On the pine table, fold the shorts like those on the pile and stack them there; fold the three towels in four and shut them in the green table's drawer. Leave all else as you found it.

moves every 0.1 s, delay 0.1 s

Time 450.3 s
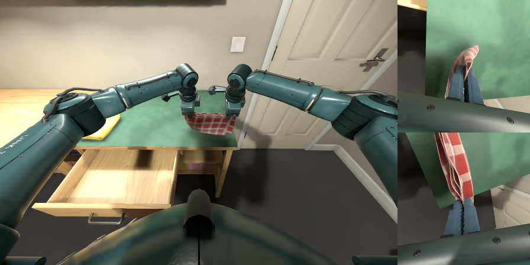C545 R533595370501595531504469595004e591544305 L492594373501595531504469595004e430546311 E500545

R508485480503500499500 L509485480503500500500
R509490478502500500500 L509490476502500500500
R509494476502500500500 L509494474502500500500
R509498475 L509498473502499500500
R508500474501499500500 L508500473
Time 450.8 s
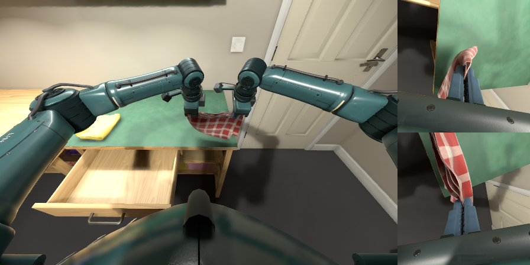C545 R538589359502593536504464593004e602543299 L497588360501593536504464593004e427545311 E500545

R507502474501498500500 L507502473500499500500
R507504474 L507504473500498500500e500500500
R507506475500499500500 L507506473
R506508477500498500500e512499489 L506507475501499500500
R504507483 L504507481
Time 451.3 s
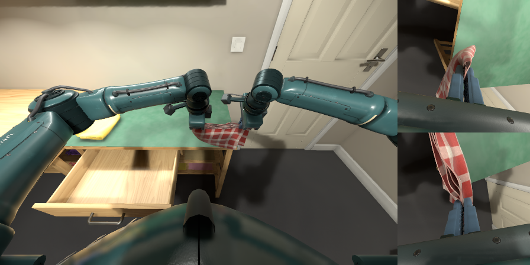C545 R542590344501593537501463593004e610544292 L500590345500593537501463593004e426547310 E500545

R502504489 L502504489
L501502495
R500501499
hold
hold
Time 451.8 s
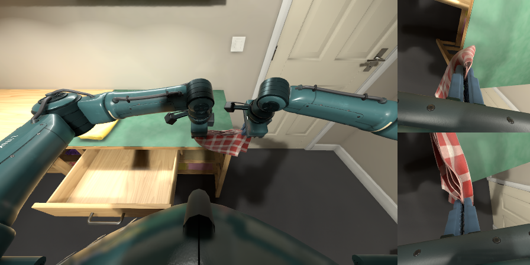C545 R543592340500593537501463593004e612543290 L501591340500593537501463593004e427547310 E500545

hold
hold
hold
hold
hold
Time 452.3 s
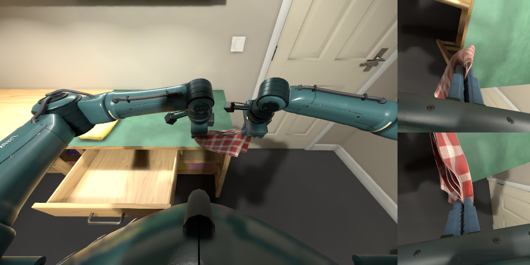C545 R543592340500593537501463593004e612544290 L501591340500593537501463593004e427547310 E500545

B500502500
B500505500
R500500500 B500507500
B501510500
B501512500
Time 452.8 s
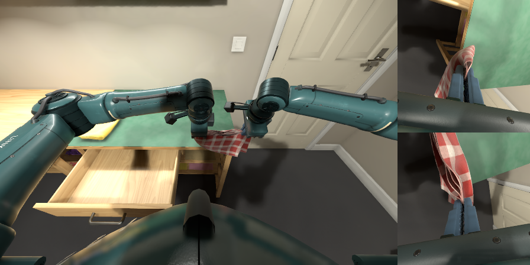C545 R543592340500593537501463593004e611544290 L501591340500593537501463593004e426547311 E500545

B501514500
B500516500
B500519500
B501521500
B502523500
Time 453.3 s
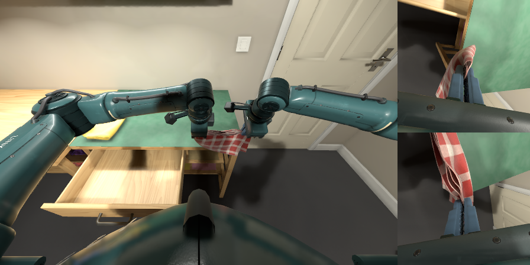C545 R543592340500593537501463593004e610544291 L501591340500593537501463593004e425547311 E500545

B501525500
B501526500
B501528500
B502530500
B502532500
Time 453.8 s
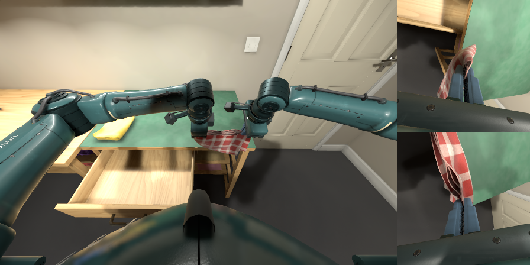C545 R543592340500593537501463593004e610544290 L501591340500593537501463593004e425547311 E500545

B501533500
B501534500
B502535500
B502536500
B502537500
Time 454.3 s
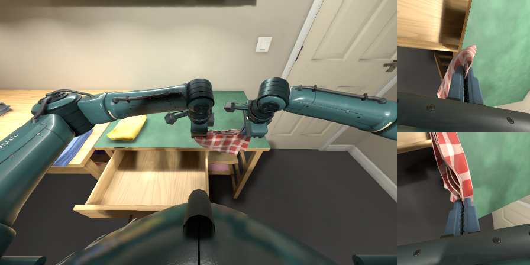C545 R543592340500593537501463593004e610544290 L501591340500593537501463593004e425547310 E500545

B502538500
B502539500
B501539500
B501539500
B502539500
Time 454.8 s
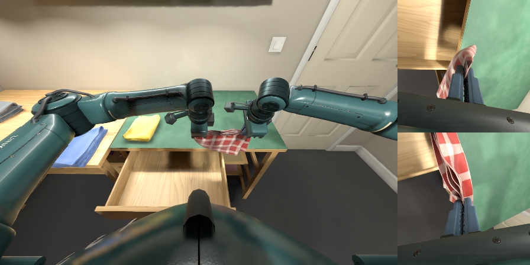C545 R543592340500593537501463593004e610544290 L501591340500593537501463593004e425547310 E500545

B502539500
B502539500
B502538500
B502538500
B502537500
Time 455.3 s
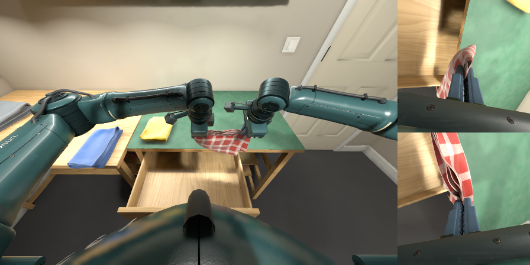C545 R543592340500593537501463593004e610544290 L501591340500593537501463593004e425547311 E500545

B502537500
B501536500
B501534500
R500500500501500500500 B502533500
B502532500
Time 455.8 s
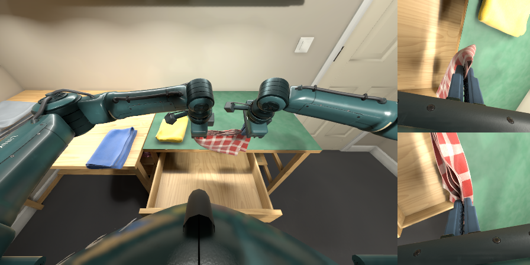C545 R543592340500593537501463593004e610544291 L501591341500593537501463593004e425547311 E500545

B501530500
B501528500
B501527500
B501525500
B501523500
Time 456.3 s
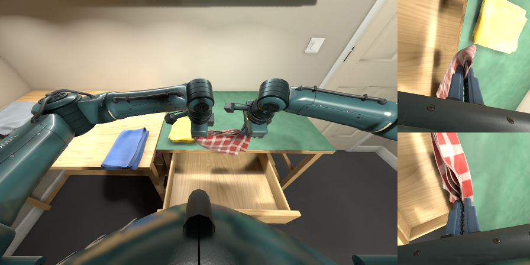C545 R543592340500593538501462593004e611544290 L501591340500593537501463593004e425547310 E500545

B501521500
B501519500
B501517500
B501514500
B501512500
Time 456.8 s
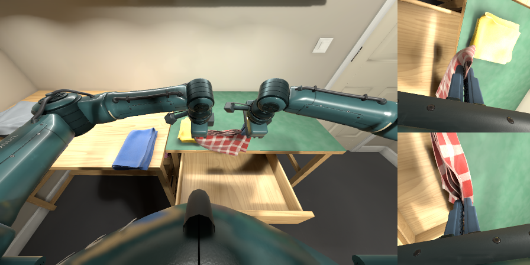C545 R543592340500593538501462593004e611544290 L501591340500593537501463593004e426547310 E500545

B500510500
B500507500
B500504500
R501500500 B500502500
hold
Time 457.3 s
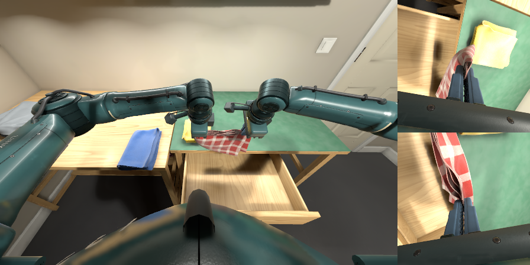C545 R543592340500593538501462593004e612544290 L501591340500593537501463593004e427547310 E500545

hold
hold
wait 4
R499504498 L499503498
R498508496499500500500 L498508496499500500500
R496512494 L497513494
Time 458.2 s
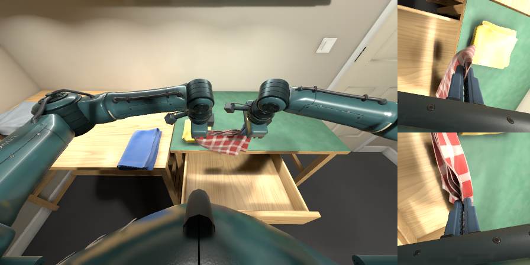C545 R543593340500593537501463593004e612544290 L501592340500593537501463593004e426548310 E500545

R496515493499500500500 L496515493499500500500
R497518494498500500500 L497517495498500500500
R498520497498500500500 L498519497498500500500
R499520500498500500500 L499520499498500500500
R499519500498500500500 L499520501
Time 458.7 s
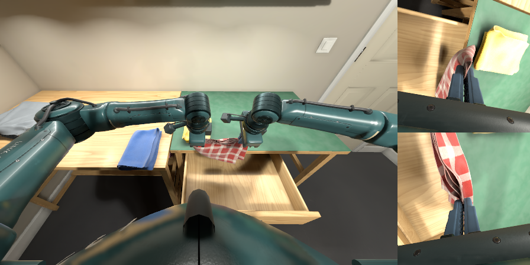C545 R541603337500594534501466594004e611549291 L500601337500594534501466594004e425554309 E500545

R500519502499500500500 L500519502499500500500
R501519503499500500500 L500519502498500500500
R500518504498500500500 L500519504498500500500
R500518506497500500500 L500518506498500500500
R500517509 L500517508497500499500
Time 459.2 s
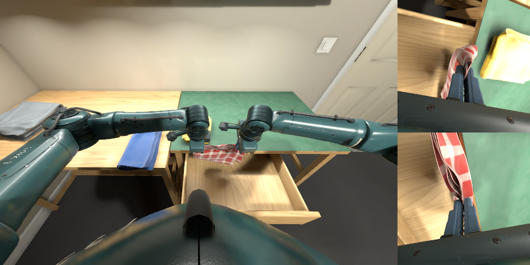C545 R541613339500595530501470595004e609553292 L499612339500595530501470595004e426559308 E500545

R500516510498500500500 L500516510497500499500
R500516509497500500500 L500516510497500500500
R500517508497500500500 L500517508498500500500
R501518504497500500500 L500517504498500500500
R500518500497500500500e496504502 L499518500497500500500
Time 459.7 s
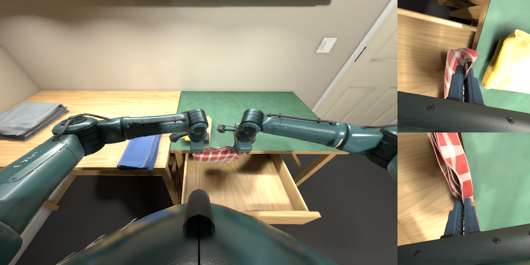C545 R541623343500597525501475597004e605557293 L500622344500597525501475597004e428563307 E500545

R500517496497500500500 L500518495497500500500
R500515492497500500500 L500516491497500500500
R500511486497500500500 L500511486497500500500
R500507483498500500500 L500506483497500500500
R500506481498500500500 L500506481497500500500e497501499
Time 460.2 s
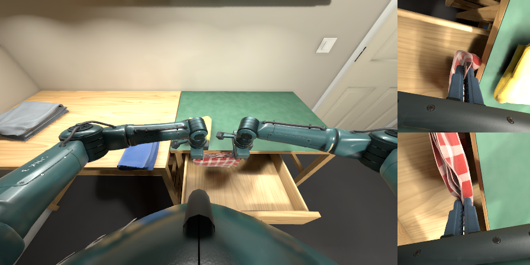C545 R541631339500598519501481598004e605560292 L500630339500598519501481598004e428567306 E500545

R500507480497500500500 L499507481497500500500
R500509482496500500500 L499508482497500500500
R500510483496500500500 L500510482496500500500
R500511483496500500500 L500511483496500500500
R500512483496500500500 L500512483496500500500
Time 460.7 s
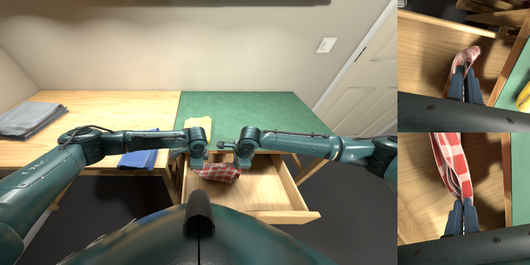C545 R541636329500599513501487599004e607562290 L499634329500599513501487599004e426570304 E500545

R499512484496500500500 L500512484496500500500
R499512484496500500500 L500512484496500500500
R499513485496499500500 L500513484496500500500
R500514486496499500500 L500514485496500500500
R500515486495500500500 L500515486495500500500
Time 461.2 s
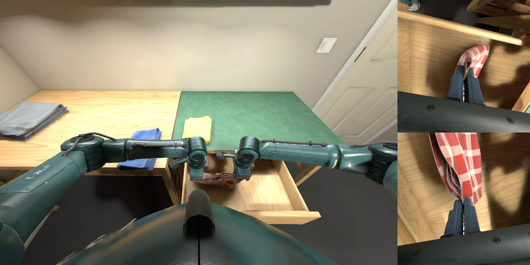C545 R541643320500600506501494600004e607566289 L499642320500600506501494600004e426574302 E500545

R500515487495500500500 L500514487495500500500
R500511490497500500500 L500511490497500500500
R500506494498500500500 L500507494498500500500
R500503497
R500501499 L500501499
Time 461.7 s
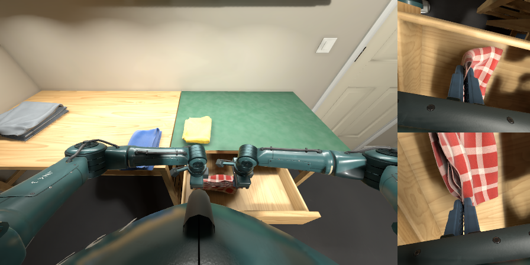C545 R541648314500600500501500600004e606569288 L499647315500600500501500600004e427577301 E500545

hold
hold
hold
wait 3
R500497502e501495502 L500496502
R500493504501500500500 L500492504501500500500
